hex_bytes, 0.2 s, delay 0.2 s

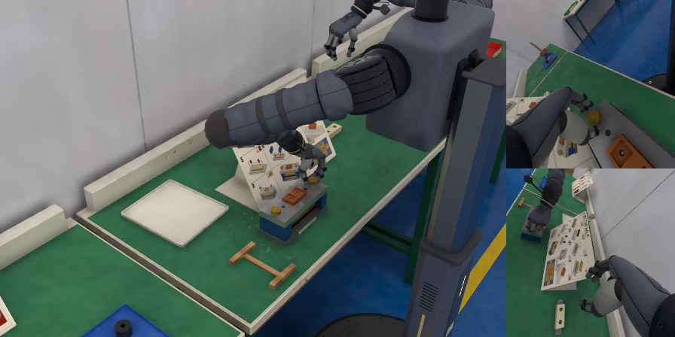R 290 766 1779, -1 100 -1, -93 -1 -36, 39, tips 15 20 124, 24 74 126, 6 74 125, -10 40 66, -22 39 60. L 175 1011 1419, -1 100 1, -84 0 -55, 20, tips 17 -29 124, 23 -67 125, 5 -62 124, -10 -43 56, -22 -42 51. Base. Camera 1115, 0 57 82, 100 0 0

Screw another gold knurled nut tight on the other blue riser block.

8008008008008008009808008008008008008008008008008008008008008008008008008008057E9820F3C800800800800800800800800800800800800800800800800800800
